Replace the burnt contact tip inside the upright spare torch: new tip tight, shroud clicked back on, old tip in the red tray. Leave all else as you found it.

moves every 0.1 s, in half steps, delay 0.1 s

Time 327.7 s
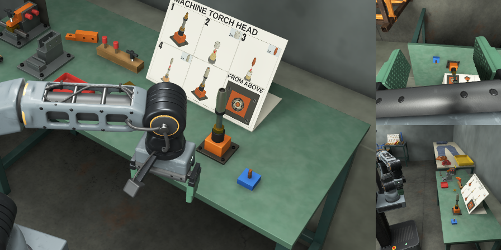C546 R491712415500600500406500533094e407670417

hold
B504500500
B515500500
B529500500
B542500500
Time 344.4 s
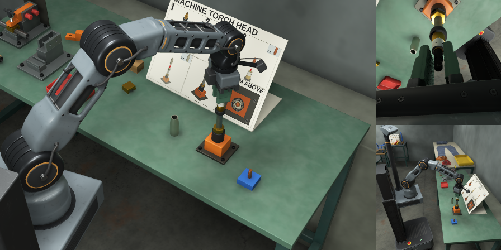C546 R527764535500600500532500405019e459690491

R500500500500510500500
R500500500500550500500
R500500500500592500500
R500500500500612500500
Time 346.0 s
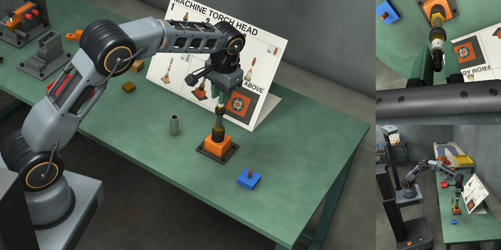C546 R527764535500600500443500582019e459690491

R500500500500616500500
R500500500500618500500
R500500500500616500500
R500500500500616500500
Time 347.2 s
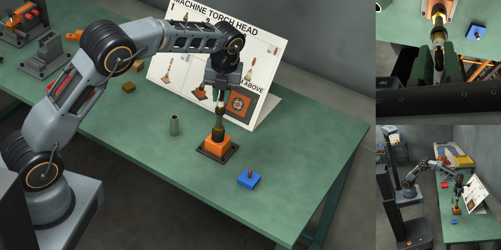C546 R527764535500600500598500480015e459690491

R500500500500500500500
R498500500
hold
hold
R498500500500452500500
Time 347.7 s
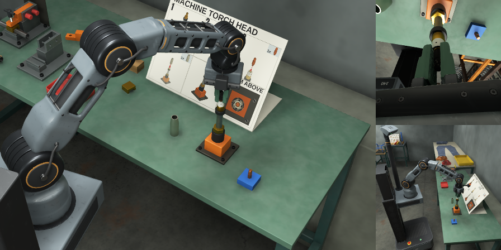C546 R528764535500600500598500480010e459690491

R498500500500402500500
R498500500500384500500
R498500500500382500500
R498500500500382500500
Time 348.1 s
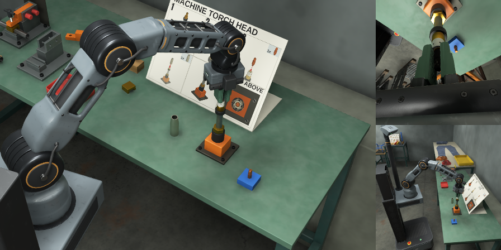C546 R528764535500600500589500545010e459690491

R498500500500382500500
R498500500500382500500
R498500500500382500500
R498500500500384500500
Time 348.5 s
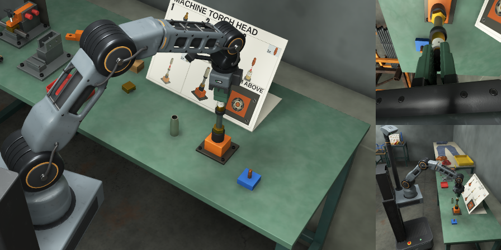C546 R528764535500600500522500598010e459690491

R498500500500382500500
R498500500500382500500
R498500500500382500500
R498500500500382500500
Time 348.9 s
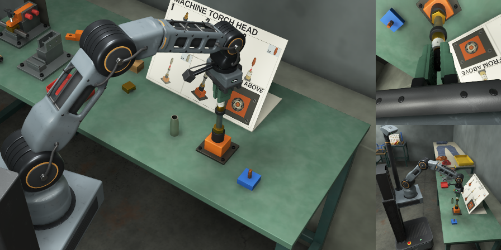C546 R528764535500600500440500580010e459690491

R498500500500382500500
R498500500500382500500
R498500500500382500500
R498500500500382500500
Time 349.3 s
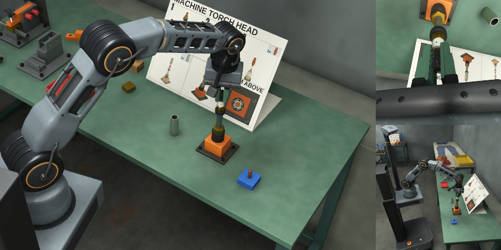C546 R528764535500600500400500505010e459690491

R498500500500382500500
R498500500500382500500
R498500500500382500500
R498500500500382500500
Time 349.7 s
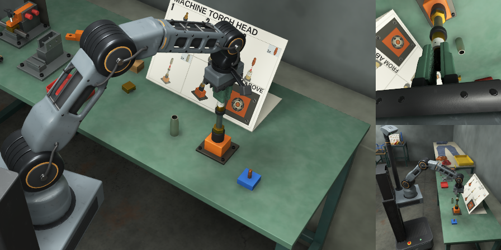C546 R528764535500600500432500427010e459690491

R498500500500382500500
R498500500500382500500
R498500500500390500510
R498500500500430500509
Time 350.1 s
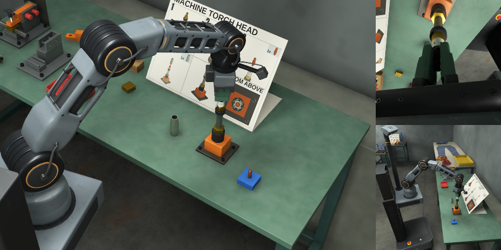C546 R528764535500600500511500401010e459690491

R498500500500474500500
R498500500500494500500
hold
hold
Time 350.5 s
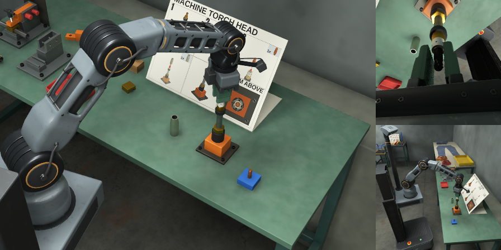C546 R527764535500600500532500405019e459690491

R502500500500508500500
R502500500500548500500
R500500500500592500500
R500500500500612500500
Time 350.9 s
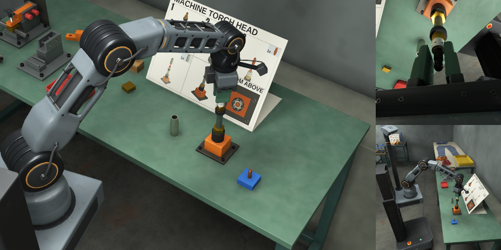C546 R527764535500600500508500400019e459690491

R500500500500616500500
R500500500500616500500
R500500500500616500500
R500500500500616500500
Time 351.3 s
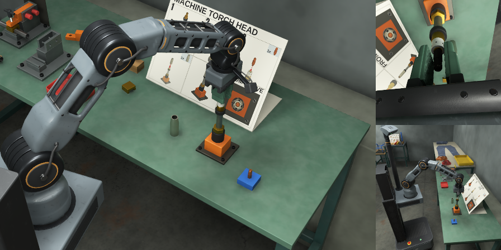C546 R527764535500600500429500429019e459690491

R500500500500616500500
R500500500500616500500
R500500500500616500500
R500500500500616500500
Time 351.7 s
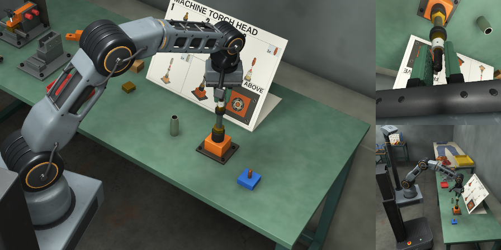C546 R527764535500600500400500509019e459690491

R500500500500616502500
R500500500500618502500
R500500500500616500500
R500500500500616500500
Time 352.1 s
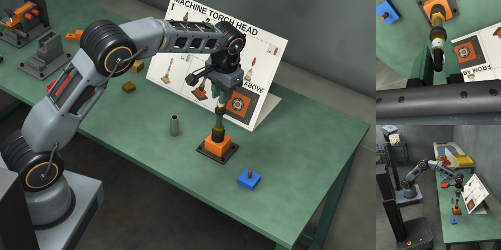C546 R528764535500600500443500582019e459690491

R498498500500616500500
R500500500500616500500
R500500500500616500500
R500500500500616500500
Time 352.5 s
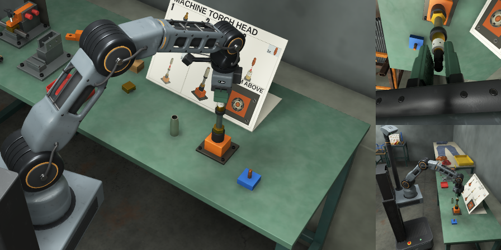C546 R527764535500600500526500596019e459690491

R500500500500616500500
R500500500500616500500
R500500500500616500500
R500500500500616500500
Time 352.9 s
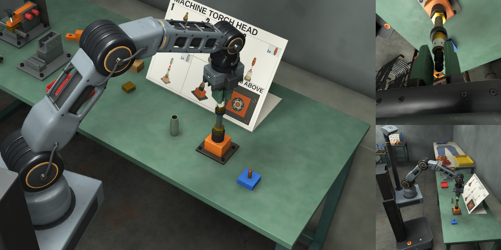C546 R527764535500600500591500542019e459690491

R500500500500608500481
R500500500500568500500
hold
R500500500500504500500
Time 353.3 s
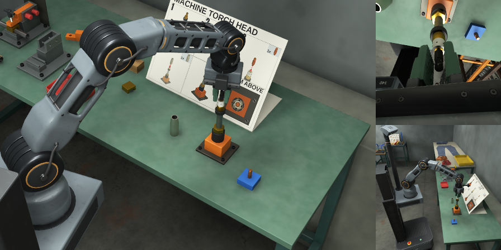C546 R527764535500600500598500481017e459690491

hold
hold
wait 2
R498500500500450500500
R500500500500402500500
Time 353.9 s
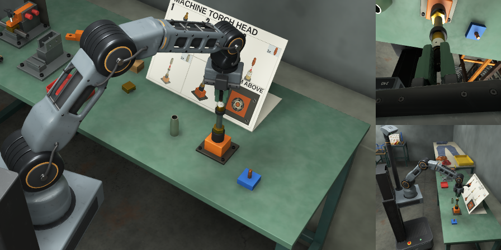C546 R528764535500600500598500480010e459690491

R500498500500386500500
R500498500500384500500
R498498500500384500500
R498498500500384500500
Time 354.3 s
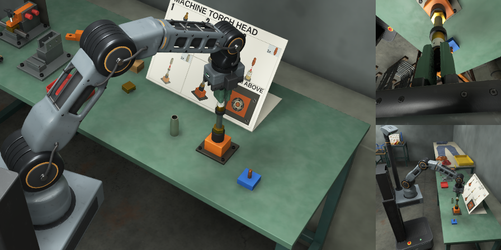C546 R528764535500600500583500556010e459690491

R498500500500382500500
R498500500500382500500
R498500500500384500500
R498500500500384500500
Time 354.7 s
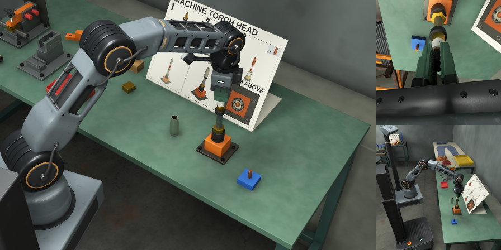C546 R528764535500600500511500599010e459690491

R498500500500384500500
R498500500500384500500
R498500500500384500500
R498500500500384500500
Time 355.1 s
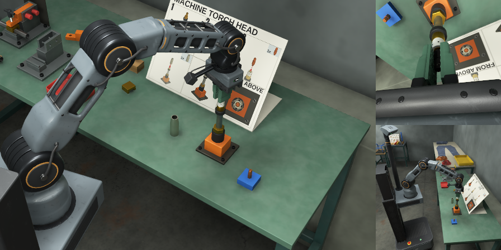C546 R528764535500600500431500572010e459690491

R498500500500384500500
R498500500500384500500
R500500500500384500500
R500498500500384500500
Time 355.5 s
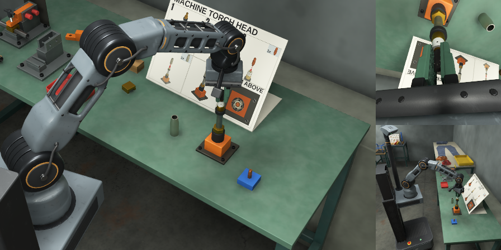C546 R528764535500600500400500494010e459690491

R500498500500384500500
R500498500500382500500
R500498500500382500500
R500498500500384500500
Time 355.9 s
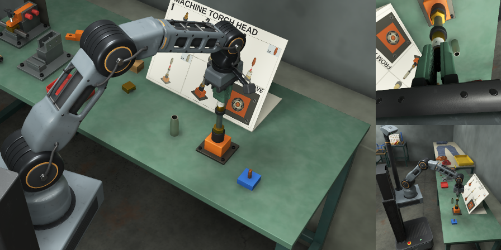C546 R528764535500600500441500419010e459690491

R500498500500384500500
R500498500500392500510
R500500500500432500509
hold
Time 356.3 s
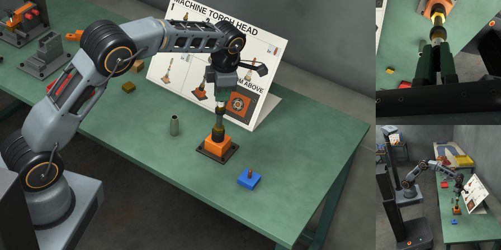C546 R528764535500600500522500402010e459690491

hold
R500500500500500500500
hold
R500500500500508500500
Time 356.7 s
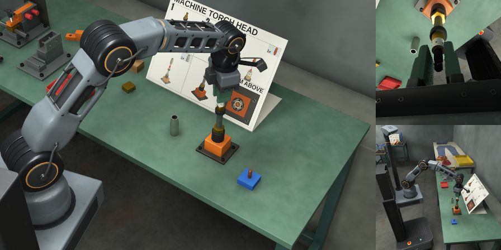C546 R528764535500600500532500405019e459690491

R500500500500548500500
R500500500500592500500
R500500500500612500500
R500498500500616500500
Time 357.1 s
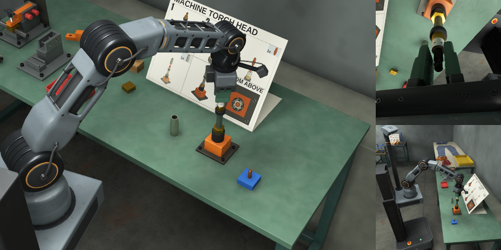C546 R528764535500600500498500400019e459690491

R500498500500616500500
R500500500500618500500
R500500500500618500500
R500500500500616500500
